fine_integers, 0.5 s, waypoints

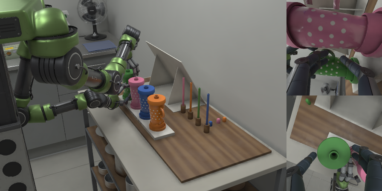R 509 349 1078, 15 7 -99, 48 -88 1, 90, tips 0 -54 145, 12 53 147, -12 53 147. L 492 292 997, 93 33 14, 13 4 -99, 29, tips 0 24 146, 12 -23 147, -12 -23 147. Base. Camera -38 -1155 1698, 35 83 -43, 91 -40 -4
50928,34894,107823,-30010,-7682,-2588,8991,0,-5419,14534,1151,5268,14671,-1151,5295,14679,49169,29189,99664,-12374,8722,-10039,2945,0,2369,14559,1152,-2283,14662,-1152,-2288,14691,0,0,0

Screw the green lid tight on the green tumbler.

50952,34936,107815,-24926,-17304,-2078,7801,0,-4740,14533,1151,4658,14668,-1152,4671,14676,49132,29231,99666,-12371,8721,-10036,2958,0,2392,14564,1152,-2304,14681,-1152,-2284,14696,1,4,-1
